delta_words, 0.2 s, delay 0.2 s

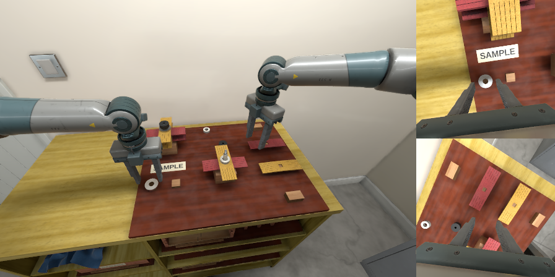R 179 441 475, 0 100 -1, 48 0 -88, 61. L -200 491 336, 0 100 0, 99 0 13, 62. Base. Camera 558, 0 67 74, 100 0 0

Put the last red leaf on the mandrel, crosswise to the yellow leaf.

R right 84 down 34 away 58 cw 17 L right 0 tipaway 0 B500500500
